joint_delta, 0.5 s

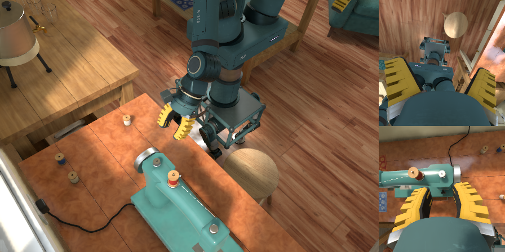R joints 34 16 -14 96 -55 35 -105, 393 -686 364, 6 -58 -81, -99 -10 0, 38. L joints -41 25 -2 82 -15 86 42, 462 -46 548, 0 0 -100, 0 -100 0, 87. Torso joints 179. Camera 785 -1007 1063, -42 42 -80, 65 76 5

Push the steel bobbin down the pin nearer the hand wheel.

R493486504507503515497499 L500500500500500500500501
